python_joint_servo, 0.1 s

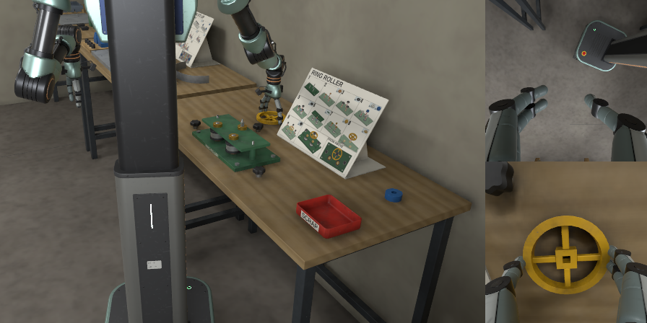R joints 25 27 42 26 -71 -43, 486 -496 884, 0 1 -100, 93 38 0, 120, tips 0 -69 146, 12 68 147, -12 67 147. L joints -23 16 134 15 -109 31, 284 271 1041, 0 0 -100, -95 -33 0, 55, tips 0 37 145, 12 -35 147, -12 -36 147. Torso joints 945. Base. Camera -1534 -87 1687, 89 -13 -45, -13 -99 3
right.servo_j([0.434, 0.467, 0.729, 0.454, -1.239, -0.751])
right.gripper.move(0.120)
right.move_thumb(0.000, -0.069, 0.146)
right.move_index(0.012, 0.068, 0.147)
right.move_middle(-0.012, 0.067, 0.147)
left.servo_j([-0.397, 0.276, 2.332, 0.270, -1.904, 0.534])
left.gripper.move(0.055)
left.move_thumb(0.000, 0.037, 0.145)
left.move_index(0.012, -0.035, 0.147)
left.move_middle(-0.012, -0.036, 0.147)
torso.move(0.945)
base.move(0.000, 0.000, 0.000)

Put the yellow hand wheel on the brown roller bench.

right.servo_j([0.446, 0.461, 0.701, 0.446, -1.221, -0.758])
right.gripper.move(0.105)
right.move_thumb(0.000, -0.041, 0.151)
right.move_index(0.012, 0.044, 0.151)
right.move_middle(-0.012, 0.044, 0.151)
left.servo_j([-0.393, 0.272, 2.329, 0.266, -1.907, 0.530])
left.gripper.move(0.056)
left.move_thumb(0.000, 0.038, 0.145)
left.move_index(0.012, -0.036, 0.147)
